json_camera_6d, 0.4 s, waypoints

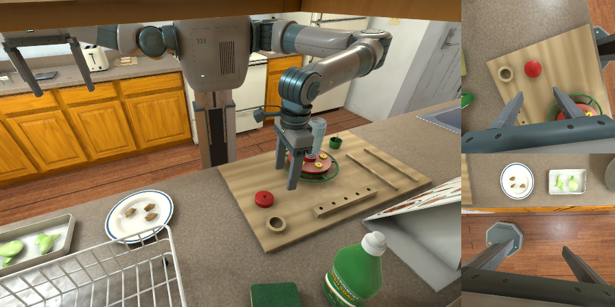R -481 -187 624, 3 80 59, -98 16 -16, 128. L 157 62 618, 3 80 59, -19 -58 79, 78. Base. Camera 519, -3 -81 -59
{"right": {"position": [-0.481, -0.187, 0.624], "rotation": [0.219, 0.573, -0.790, -0.975, 0.156, -0.157], "gripper": 0.128}, "left": {"position": [0.157, 0.062, 0.618], "rotation": [-0.981, 0.139, -0.132, -0.189, -0.579, 0.793], "gripper": 0.078}, "base": [0.000, 0.000, 0.000]}

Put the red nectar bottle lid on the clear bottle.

{"right": {"position": [-0.481, -0.187, 0.624], "rotation": [0.219, 0.572, -0.791, -0.975, 0.155, -0.157], "gripper": 0.128}, "left": {"position": [0.104, 0.093, 0.619], "rotation": [-0.563, 0.503, -0.656, -0.826, -0.314, 0.468], "gripper": 0.078}, "base": [0.000, 0.000, 0.000]}
